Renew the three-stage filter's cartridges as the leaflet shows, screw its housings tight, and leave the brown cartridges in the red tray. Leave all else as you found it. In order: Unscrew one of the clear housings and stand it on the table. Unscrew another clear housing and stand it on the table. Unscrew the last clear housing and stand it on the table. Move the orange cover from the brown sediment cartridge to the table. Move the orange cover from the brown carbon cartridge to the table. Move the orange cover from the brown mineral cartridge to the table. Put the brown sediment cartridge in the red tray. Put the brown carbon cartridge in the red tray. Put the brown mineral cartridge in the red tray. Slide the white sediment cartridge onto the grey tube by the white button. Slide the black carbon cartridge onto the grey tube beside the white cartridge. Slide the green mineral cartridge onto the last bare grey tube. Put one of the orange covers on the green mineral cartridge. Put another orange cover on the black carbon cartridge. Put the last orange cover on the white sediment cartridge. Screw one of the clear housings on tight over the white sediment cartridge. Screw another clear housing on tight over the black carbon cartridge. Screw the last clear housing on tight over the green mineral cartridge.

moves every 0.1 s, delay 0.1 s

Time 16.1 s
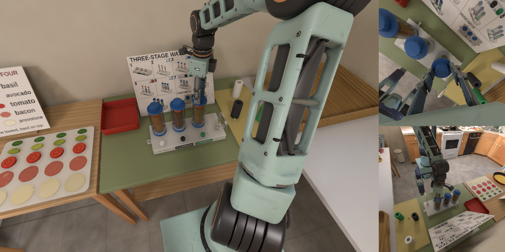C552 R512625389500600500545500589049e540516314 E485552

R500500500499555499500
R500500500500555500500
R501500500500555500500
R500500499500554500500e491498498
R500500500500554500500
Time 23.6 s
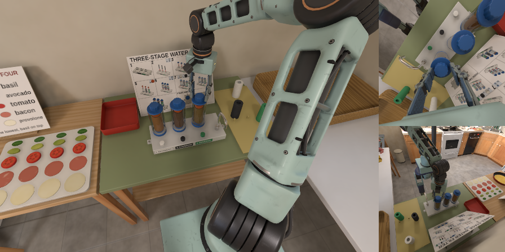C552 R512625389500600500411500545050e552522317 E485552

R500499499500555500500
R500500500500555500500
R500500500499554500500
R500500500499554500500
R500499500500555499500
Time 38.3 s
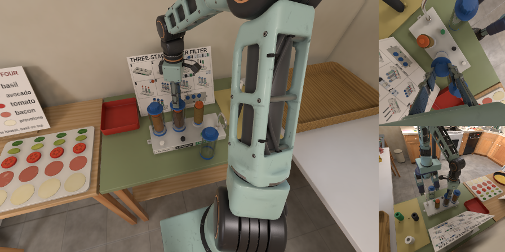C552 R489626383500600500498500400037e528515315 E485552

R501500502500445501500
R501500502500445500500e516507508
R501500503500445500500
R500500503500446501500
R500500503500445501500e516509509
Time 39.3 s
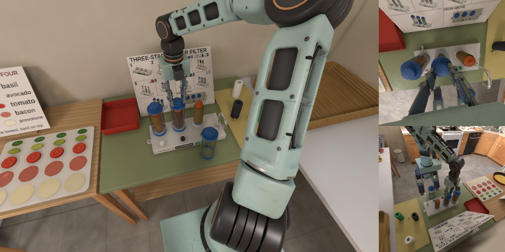C552 R489626382501600499588499547037e544524323 E485552

R498499503500446502500
R498499503500446502500e517516510
R497499503500446502500
R497499502499446502500e516519511
R497499502499444501500
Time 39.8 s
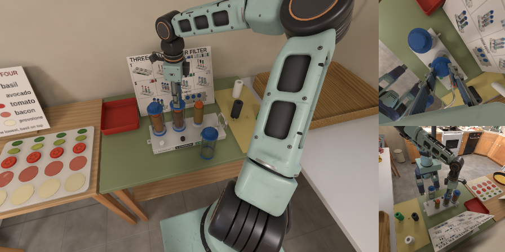C552 R489626382501600501504499600037e553531327 E485552

R497499502499445501500e513521512
R497499502499445501500
R497499501499446501500
R498499501499446500500e509521511
R498499501499445500500
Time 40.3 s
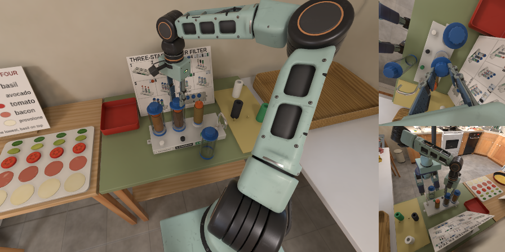C552 R489626383500600501416500554037e560540332 E485552

R498499501499445500500
R498499500499445500500e505519509
R499499500500445500500
R499499500500449500500e504517507
R500499501500469500500
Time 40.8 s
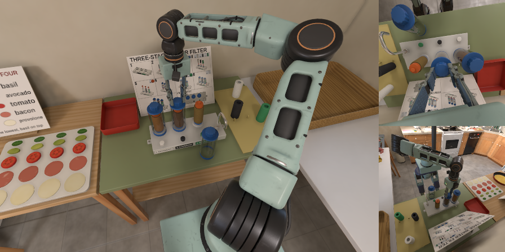C552 R489626383500600500411500454037e564551337 E485552

R500499501500489500500
hold
hold
R500499501500501500513
hold
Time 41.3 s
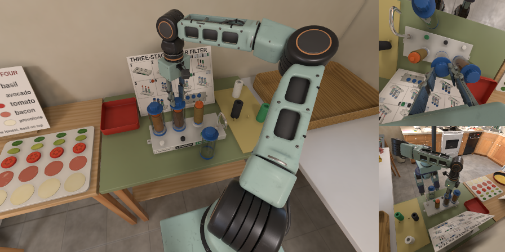C552 R489625383500600500428500431037e565554338 E485552

hold
hold
R500500499500501500500
R500500500500505500500
R500500500500513500500
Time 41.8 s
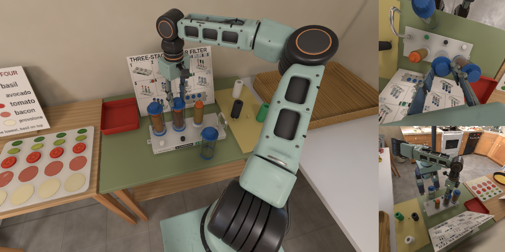C552 R489625383500600500427500431050e565553338 E485552

R500501500500530500500
R500500499500546500500e496487495
R500500499500553500500
R500500500500554500500
R500500500500555500500e493483493
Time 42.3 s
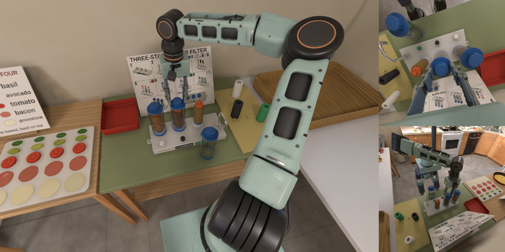C552 R489625383500600500401500489050e563548336 E485552

R500500500500554500500
R500500500500554500500
R500499500500555500500e490483492
R500499500500555500500
R500500500500555500500
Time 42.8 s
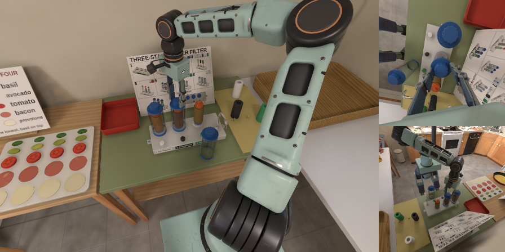C552 R489625383500600500440500580050e558538331 E485552

R500500500500554500500e487484491
R500500500500554500500
R500500500500555500500e486485491
R500500499500555500500
R500500500500555500500
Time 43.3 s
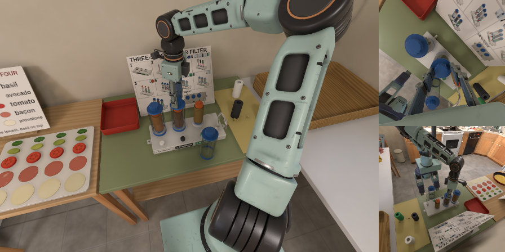C552 R489625383500600500539500592050e550528326 E485552

R500500500500555500500e485488492
R500499500500554500500
R501500500500555500500
R499500500500555500500e485491492
R500500500500554500500
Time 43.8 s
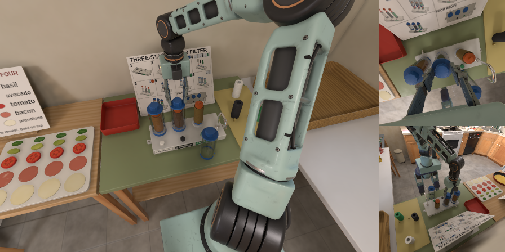C552 R489625383500600500599500512050e541521321 E485552

R500500500500555500500
R500500499500555499500e485493494
R500500500500554499500
R500500501500554500500
R500500500500554500500
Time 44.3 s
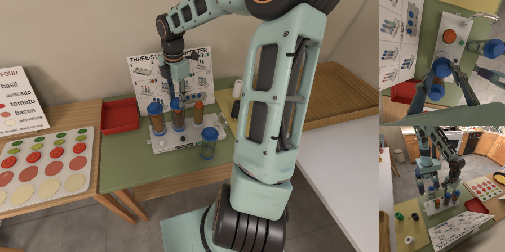C552 R489625383500600500560500420050e533517317 E485552

R500500500500554500500e488495495
R500499500500554500500
R500500500500555499500
R500500500500555499500e489498495
R500500500500551499500
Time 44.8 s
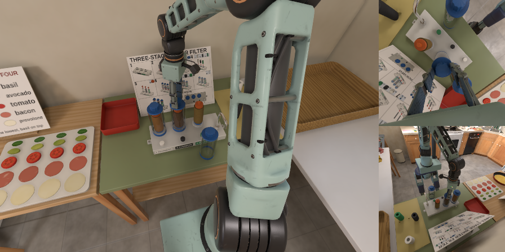C552 R489626383500600500462500408050e525515314 E485552

R501500500500532500500
hold
hold
R500500500500500500477
hold
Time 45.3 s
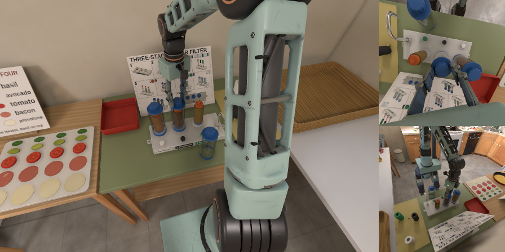C552 R489625383500600500423500436050e523514313 E485552

hold
hold
hold
hold
R500500500500498499500
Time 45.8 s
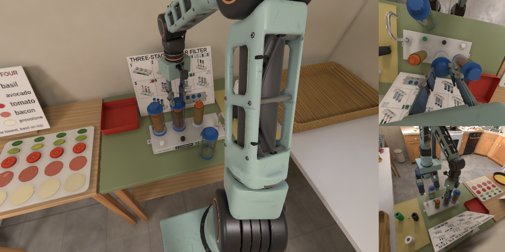C552 R489625383500600500423499437037e523514313 E485552

R500500500500494500500
R500500500501487500500
R500500500501470500500
R500500500501454500500e511502504
R500500501500447500500
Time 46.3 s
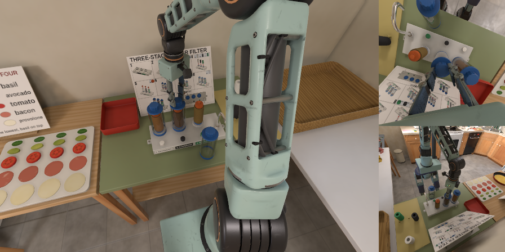C552 R489625383500600500440500420037e524514313 E485552

R501500501500446500500
R501500501500445501500
R501500501500444501500e516505506
R501500502500446501500
R501500502500445501500
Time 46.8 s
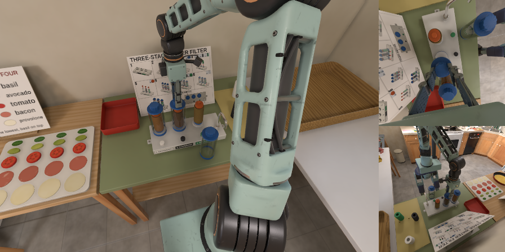C552 R489625383500600500538500408037e531516316 E485552

R500500503500446501500e516507507
R500500503501446501500
R500500503501446501500e517508508
R500500503501445501500
R499500503500446501500
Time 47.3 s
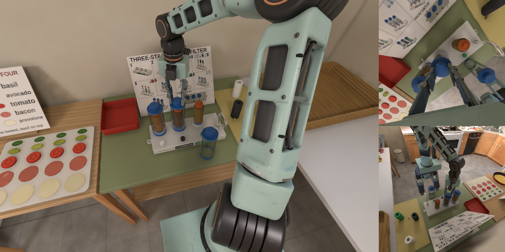C552 R489625382501600500599499487037e539520320 E485552

R499500503500445501500e518513509
R499500503500445502500
R498500503500445502500
R498500503500445502500e518516511
R498500503499446502500
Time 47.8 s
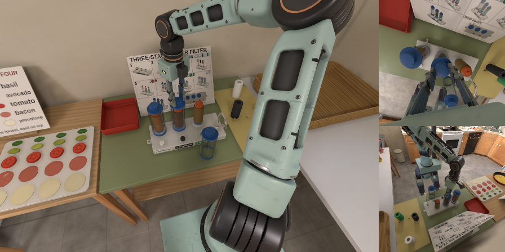C552 R489625382502600500561499579037e547526324 E485552

R498500503499446502500
R497500502499445502500e517520512
R497500502499444501500
R497500502499445501500
R497500502498446501500e512522512
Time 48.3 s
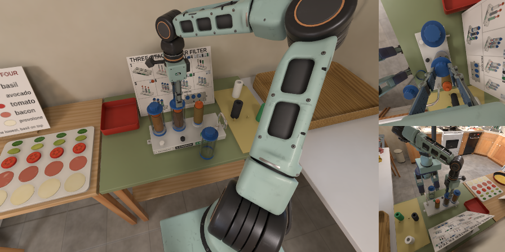C552 R489625383501600501463499593037e556535329 E485552

R498500501498445501500
R498499501499445500500e509521511
R498499501500445500500
R498499501500445500500
R498499501500445500500e505519509
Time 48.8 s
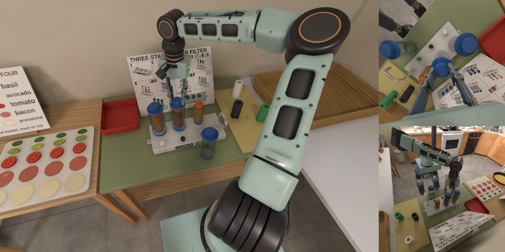C552 R489625383500600500401500515037e562545334 E485552

R499499501500445500500
R499499501500449500500
R500499501500468500500e502511504
R500500501500489500500
hold
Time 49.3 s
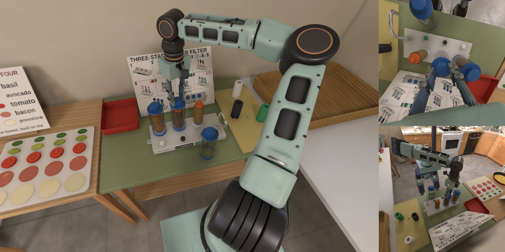C552 R489625383500600500427500432037e565553338 E485552

hold
R500500501500500500512
hold
hold
hold
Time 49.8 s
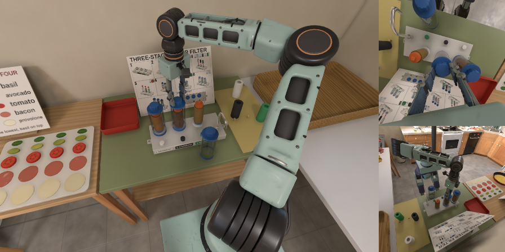C552 R489625383500600500428500431049e565554338 E485552

R499500499500503500500
R500500500500508500500
R500500500500521500500
R500500500500540500500e497488496
R500500499500551500500
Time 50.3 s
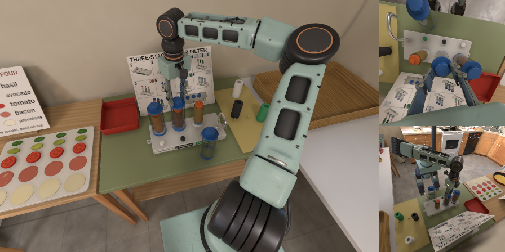C552 R489625383500600500417500443049e564552337 E485552

R500500500500553500500e494483493
R500500500500555500500
R500500500500554500500e492483493
R500499499500555500500
R500500500500555500500e490483492
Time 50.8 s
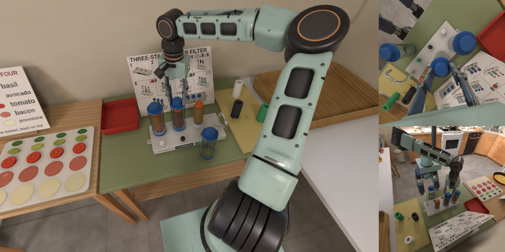C552 R489625383500600500408500540049e561543333 E485552

R500500500500554500500
R500500500500554500500
R500499500500554500500e488484492
R500499500500555500500
R501500500500555500500
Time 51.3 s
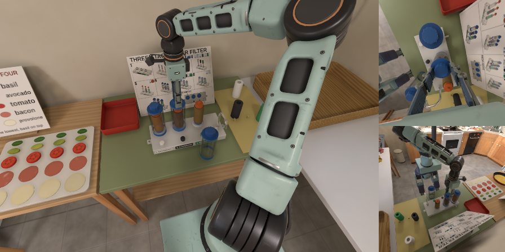C552 R489625383500600500488500599049e555533329 E485552

R500500500500554500500e485486491
R500500500500554500500
R500500500500554500500
R500499499500554500500e485488493
R500500500500555500500
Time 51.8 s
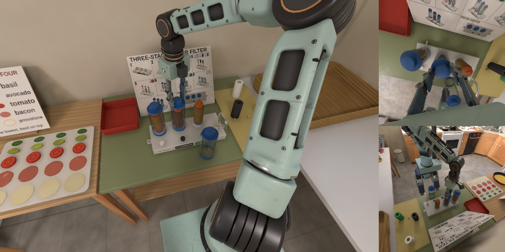C552 R489625383500600500580500560049e546524323 E485552

R500500500500554500500
R499500500500554500500e485492492
R500500500500555500500
R501500500500555500500
R500499500500554500500e486493494
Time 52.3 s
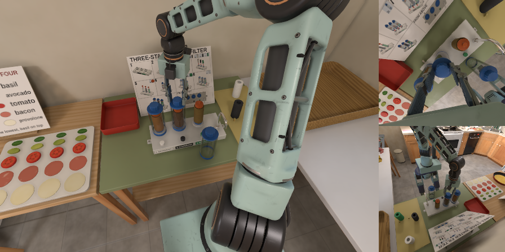C552 R489625383500600500592500461049e537519319 E485552

R500500500500554500500
R500500500500554500500
R500500499500555499500
R500499500500555499500e488497496
R500500501500554500500
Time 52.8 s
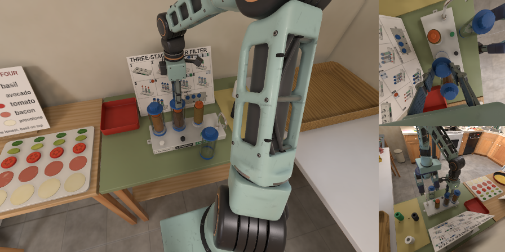C552 R489625383500600500513500401049e529515315 E485552

R500500500500555500500
R499500500500555499500
R500500500500541499500
R500500500500519500500
hold
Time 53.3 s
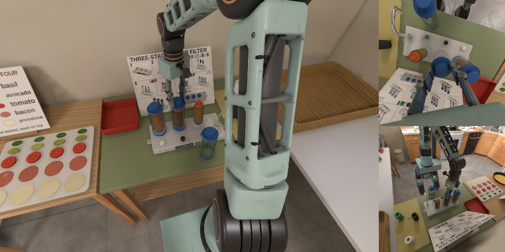C552 R489625383500600500426500433049e523514313 E485552

hold
R500500500500500500477
hold
hold
hold
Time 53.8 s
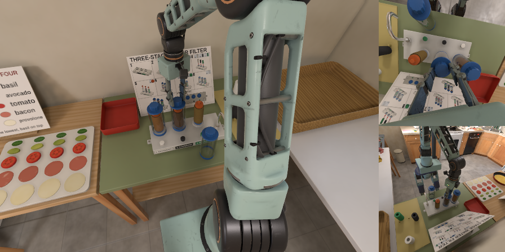C552 R489625383500600500423500437040e522514313 E485552

hold
hold
R500500500500497500500e504500501
R500500500500492500500e505500501
R500500500500479500500
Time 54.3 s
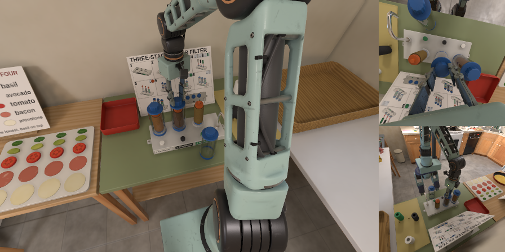C552 R489625383500600500424500435037e523514313 E485552

R500499500500461500500
R501499500500448500500
R501499501500445500500e515503505
R501499501500446501500
R501499501500445501500
